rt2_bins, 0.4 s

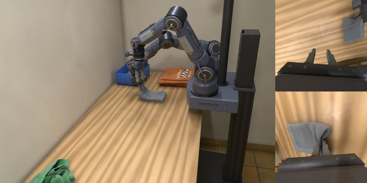R 515 -48 49, -32 -1 -95, 94 5 -32, 8. L 444 200 252, 0 0 -100, -34 -94 0, 37. Base. Camera -42 1522 809, 33 -85 -41, -94 -33 -5

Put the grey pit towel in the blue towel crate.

0 118 128 152 128 106 128 245 128 128 128 128 128 128 168 128 128 128
